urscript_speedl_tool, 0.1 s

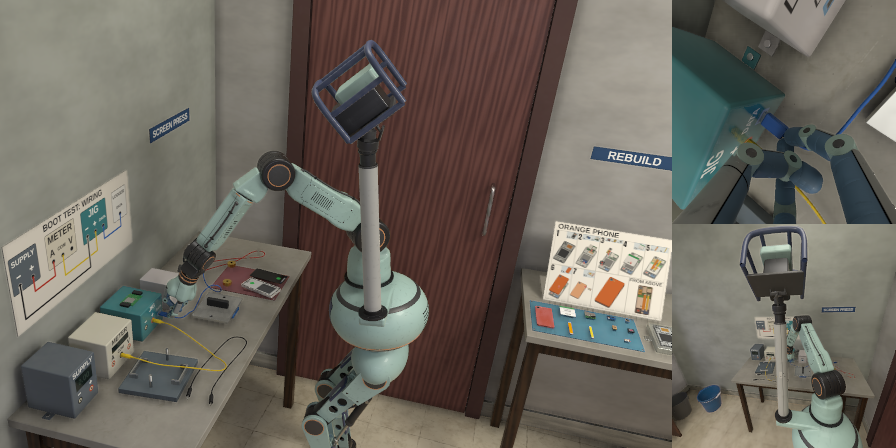R -448 1156 1655, -42 91 7, 88 42 -20, 12, tips 0 25 107, 6 6 144, -6 5 145. Base. Camera 2006, 3 43 90, 100 -8 0

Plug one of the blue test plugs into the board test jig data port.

speedl(in_tool([0.001, -0.015, 0.004, 0.00, 0.00, 0.00]), a=5)
rq_move(255)
set_thumb([0.000, 0.000, 0.000])
set_index([0.000, 0.000, 0.000])
set_middle([0.000, 0.000, 0.000])
set_base([0.000, 0.000, 0.00])
